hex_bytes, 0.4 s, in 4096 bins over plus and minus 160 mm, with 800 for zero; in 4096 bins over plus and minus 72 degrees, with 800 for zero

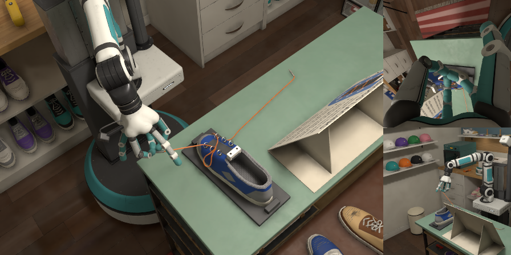R -178 937 592, 27 91 -32, 42 19 89, 2, tips 0 -8 132, 93 -30 143, 5 5 131, -6 10 135, -94 -31 143. Base. Camera 1114, -7 81 58, 100 8 0

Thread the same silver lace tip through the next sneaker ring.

87242A58E8CE7E2819FF580080080080C8018018008008008008008007EA8027F5800800800
